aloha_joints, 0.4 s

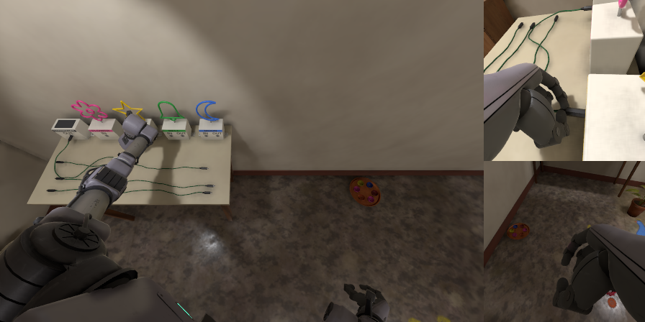R joints -26 6 134 -13 -79 80, 331 -324 138, 31 33 -89, 40 -90 -19, 10, tips 16 29 108, 22 64 110, 5 43 74, -11 40 66, -27 38 60. L joints 9 44 48 13 -74 145, 288 780 31, 28 26 -92, 90 -42 16, 0, tips 13 -42 107, 21 -54 111, 5 -45 63, -12 -43 56, -28 -40 51. Torso joints 540. Base. Head 36 64. Camera 209 36 831, 35 26 -90, 59 -81 0
[0.151, 0.770, 0.830, 0.221, -1.296, 2.525, 0.00, 0.013, -0.042, 0.107, 0.021, -0.054, 0.111, 0.005, -0.045, 0.063, -0.012, -0.043, 0.056, -0.028, -0.040, 0.051, -0.455, 0.097, 2.341, -0.234, -1.379, 1.389, 0.10, 0.016, 0.029, 0.108, 0.022, 0.064, 0.110, 0.005, 0.043, 0.074, -0.011, 0.040, 0.066, -0.027, 0.038, 0.060, 0.540, 0.000, 0.000, 0.000, 0.625, 1.118]

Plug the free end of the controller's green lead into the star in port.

[0.268, 0.755, 0.712, 0.165, -1.260, 2.472, 0.00, 0.018, -0.054, 0.100, 0.020, -0.036, 0.098, 0.005, -0.045, 0.063, -0.012, -0.043, 0.056, -0.027, -0.040, 0.052, -0.439, 0.079, 2.334, -0.241, -1.382, 1.375, 0.10, 0.015, 0.028, 0.109, 0.023, 0.064, 0.110, 0.005, 0.043, 0.075, -0.012, 0.041, 0.065, -0.027, 0.037, 0.059, 0.540, 0.000, 0.000, 0.000, 0.624, 1.118]
